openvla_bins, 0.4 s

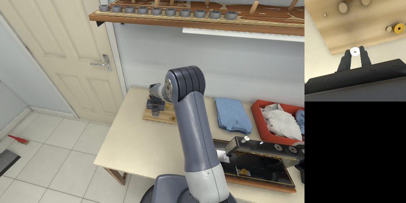R 23 85 864, 0 66 75, 99 12 -11, 25. Base. Camera 766, 0 -67 -75

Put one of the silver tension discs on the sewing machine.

183 132 77 128 128 128 46 128 128 128
